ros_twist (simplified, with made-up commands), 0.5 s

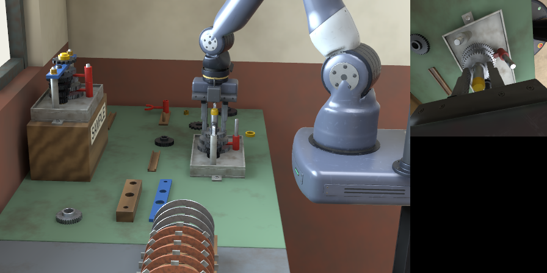R 363 -145 88, 0 -1 -100, -100 8 0, 36. Camera 368 1437 669, 1 -93 -36, -100 -2 2

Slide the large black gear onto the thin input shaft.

twist: {linear: {x: 0.000, y: -0.002, z: 0.071}, angular: {x: 0.00, y: 0.00, z: 0.00}}
gripper: {position: 0.036}
